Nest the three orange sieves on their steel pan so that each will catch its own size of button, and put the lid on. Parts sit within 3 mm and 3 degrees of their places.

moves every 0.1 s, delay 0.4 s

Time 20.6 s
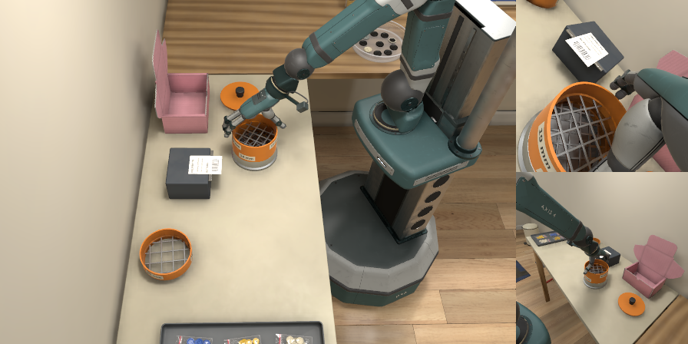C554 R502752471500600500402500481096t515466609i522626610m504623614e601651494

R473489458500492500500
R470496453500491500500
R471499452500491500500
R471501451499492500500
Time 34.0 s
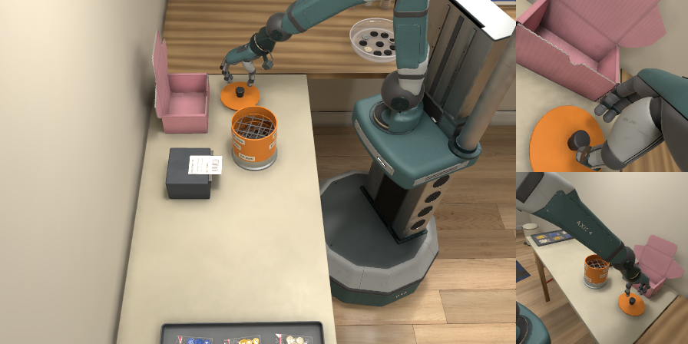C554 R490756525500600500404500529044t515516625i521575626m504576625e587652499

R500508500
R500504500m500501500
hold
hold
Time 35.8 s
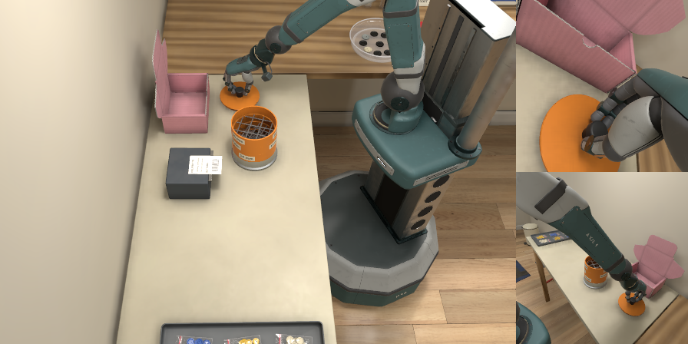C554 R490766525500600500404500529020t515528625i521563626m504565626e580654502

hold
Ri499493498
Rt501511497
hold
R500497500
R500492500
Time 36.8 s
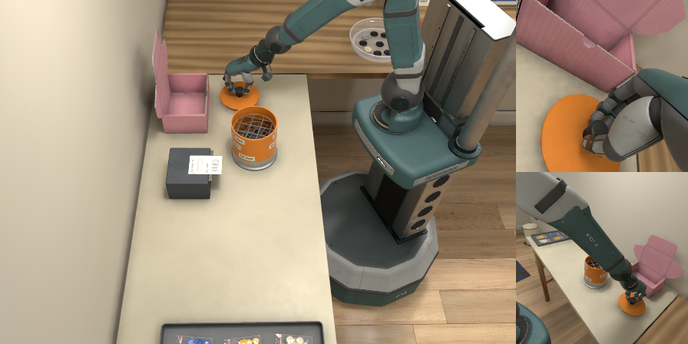C554 R490766525500600500404500529019t515530624i521562625m504565625e580654501

R500450498t501515496i499491497m501493498
R502449494500499500500t501516495i499490497
R504454483500496500500
R506464469500493500500i500491497
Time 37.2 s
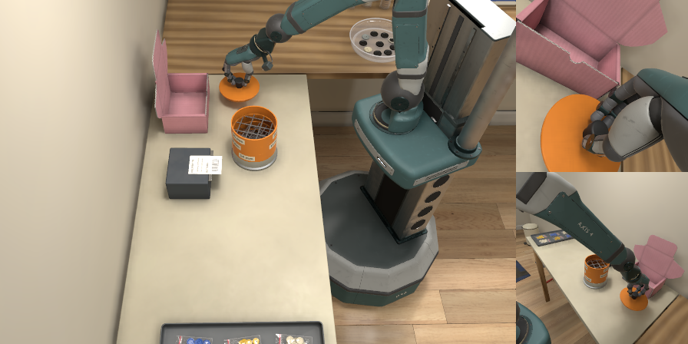C554 R490754525500600500404500529019t516530624i521562625m504565625e588652499

R508476458500491500500
R510488452500489499500
R511496448500487499500
R510500446500486500500
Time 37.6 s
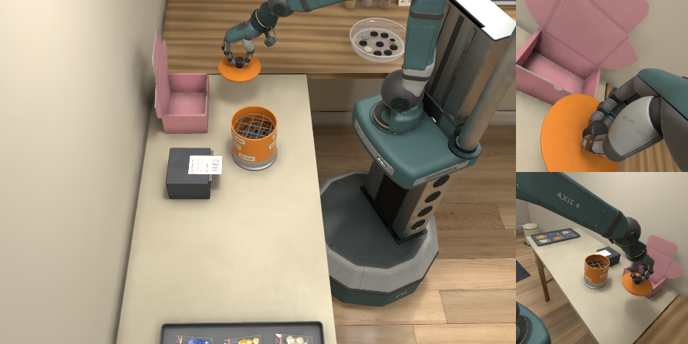C554 R491733522500600500403500526018t516530624i521562625m504565626e600651495

R510501445499486500500
R511501445499486500500
R510501448499487500500
R509503454499488500500
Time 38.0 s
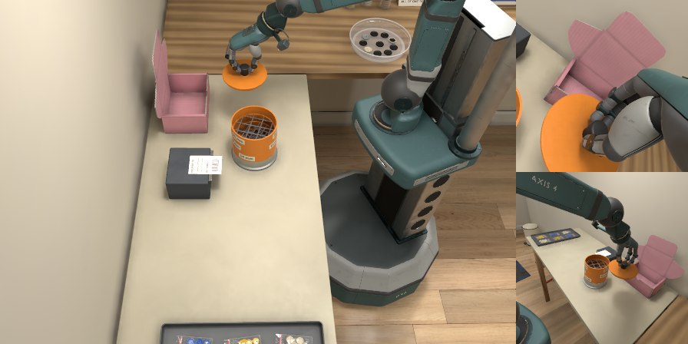C554 R495726503500600501400500510018t516530624i522562625m504565626e609651494

R507504464499491499500
R505504476499494499500
R502504486499497500500
hold
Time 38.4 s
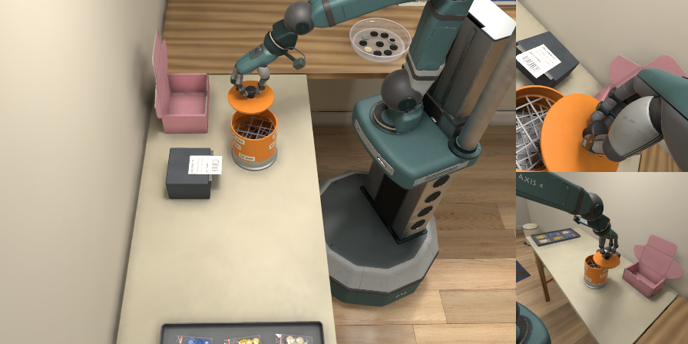C554 R500726481499600501401500489018t516530624i522562625m504565626e613651496

hold
R501500499
hold
R500503499500499500500
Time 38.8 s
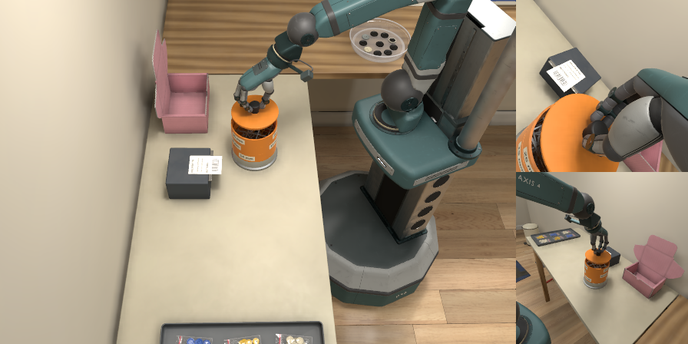C554 R502728471500600500402500480018t516530624i522562625m504565626e613651497

R500509499501497501500
R500512499502497501500
R500512500502497501500
R500511500502497501500t502516495m500492496
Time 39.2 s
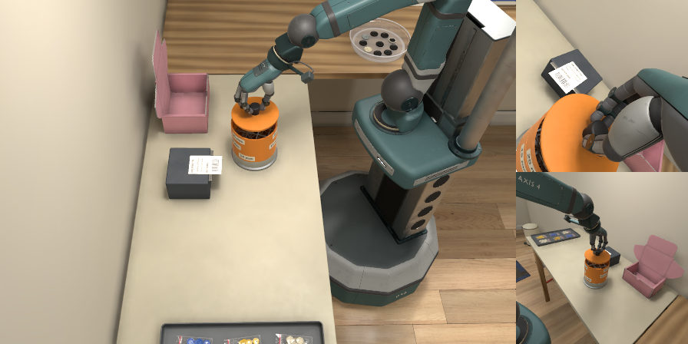C554 R502728470500600500402500480018t516530624i522562625m504565626e613651497

R500510500
R500508500
R500507500
R500506500
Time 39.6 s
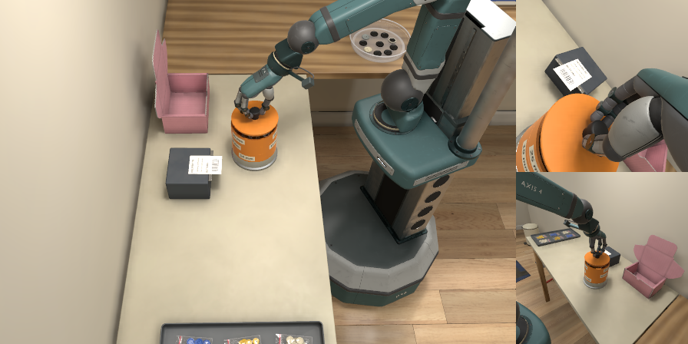C554 R502732470499600502403499476018t516530624i522562625m504565626e612651497

hold
hold
Rt500512497i499493498m501495498
R500501500t500504499i500498499m500498499
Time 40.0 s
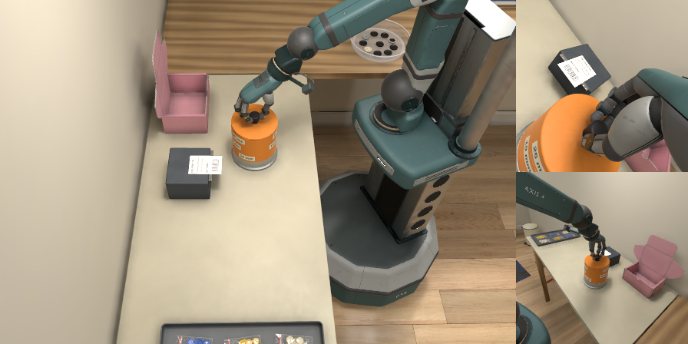C554 R502736470498600503403499475018t517530624i522562625m504564625e610651496

R500500500t500499500i500501500m500501500
Rt500497500i500503500m500503500
R501499500t500495500i500505500m500505500
R501498500t499483500i500518500m500515500
R500495500t499477500i500524500m500521500
R499491500t499482500
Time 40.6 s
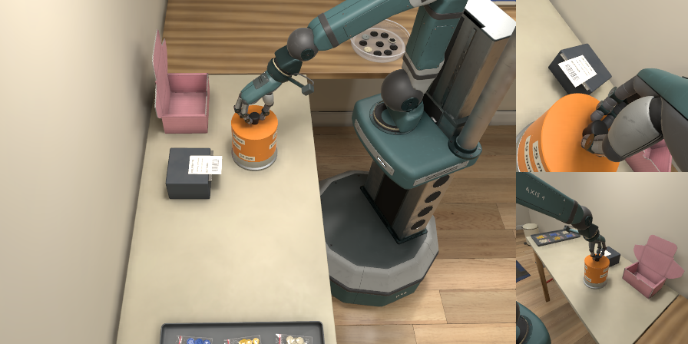C554 R502737470498600503403499475020t517529624i522563625m503566625e610651496

R500482500i499509500
R500475500
R500472500
R500473500
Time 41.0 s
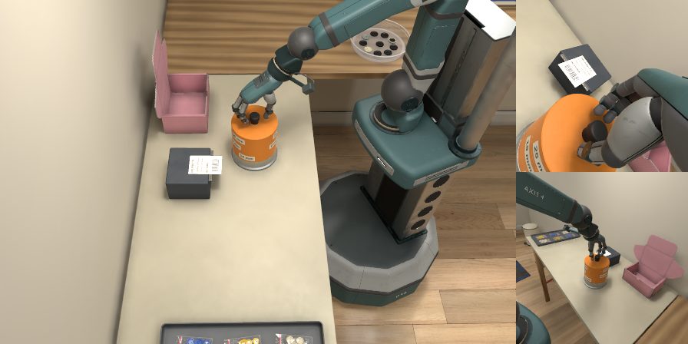C554 R502735470498600503403499474049t516515625i522579625m503580625e611651497

R500480500
R500487500
hold
hold
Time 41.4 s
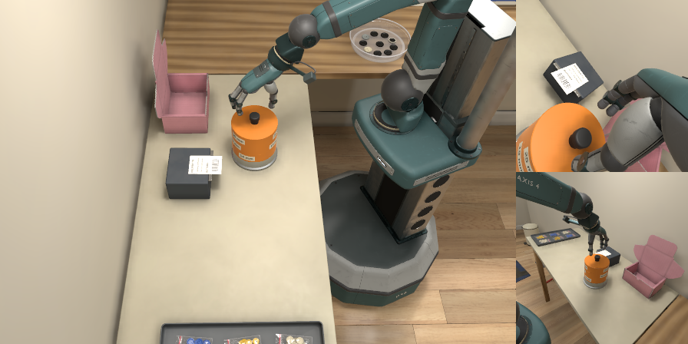C554 R502726470498600503403499474068t515505625i521588625m504589625e614651497

R500500500
hold
hold
hold
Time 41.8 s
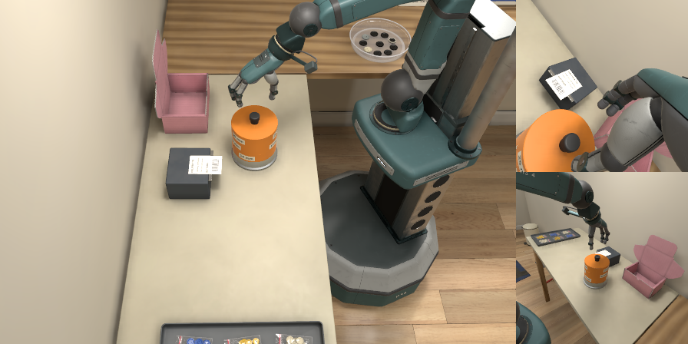C554 R502720470498600503403499474068t515505625i521588625m504589625e615652498

hold
hold
hold
hold
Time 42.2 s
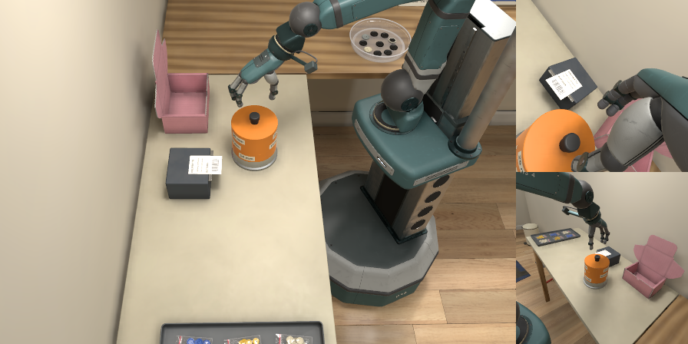C554 R502720470498600503403499474068t515505625i521588625m504589625e615652498

hold
hold
hold
hold
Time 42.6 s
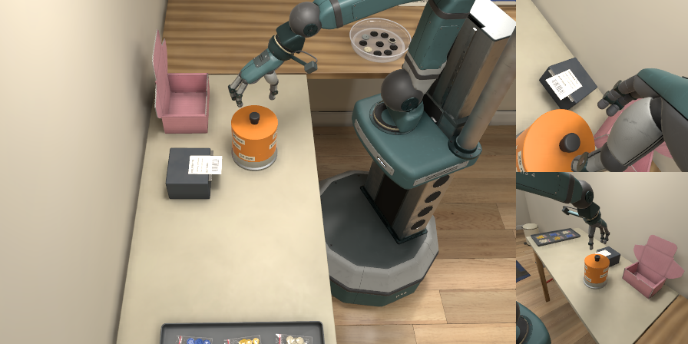C554 R502720470498600503403499474068t515505625i521588625m504589625e615652498

done
